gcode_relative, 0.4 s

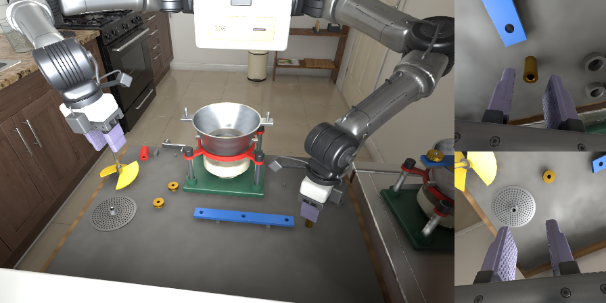R 559 -243 211, -6 17 -98, 21 97 15, 36. L 568 209 71, 0 0 -100, -86 50 0, 34. Base. Camera 1001 64 549, -79 -9 -61, -12 99 0

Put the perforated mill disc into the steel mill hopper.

T1 G91 G1 X31.3 Y-25.7 Z-78.3 A-4.5 B3.5 C6.9 S36.0
